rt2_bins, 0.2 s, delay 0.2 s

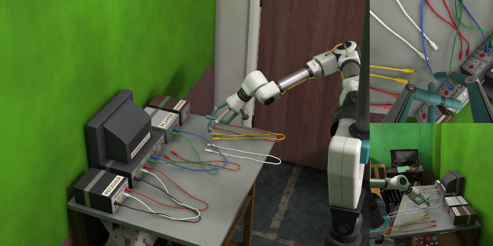R 628 -346 70, 57 22 -79, 74 29 61, 41, tips 0 53 154, 12 6 199, -12 7 199. Base. Camera -83 1517 1454, 34 -76 -56, -92 -40 -1

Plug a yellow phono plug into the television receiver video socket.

0 124 117 122 128 128 128 195 128 128 128 128 128 128 128 128 128 128 128 128
